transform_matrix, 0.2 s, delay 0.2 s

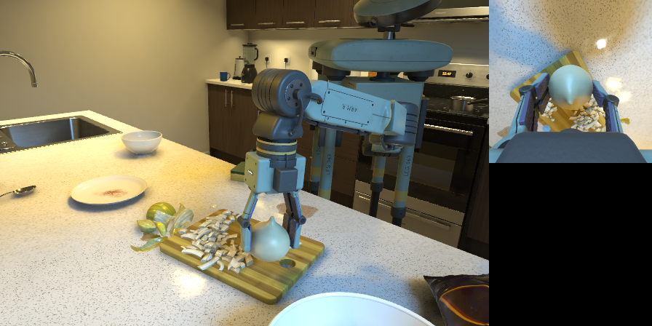R 797 -372 92, 7 -5 -100, 41 -91 7, 71. Camera 1327 -395 411, -94 -3 -33, -4 100 1
matrix: 0.909 0.412 0.066 0.797 0.415 -0.909 -0.049 -0.372 0.040 0.072 -0.997 0.092; gripper: 0.071

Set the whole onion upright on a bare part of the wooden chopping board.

matrix: 0.907 0.416 0.071 0.801 0.419 -0.907 -0.044 -0.375 0.046 0.070 -0.997 0.091; gripper: 0.067
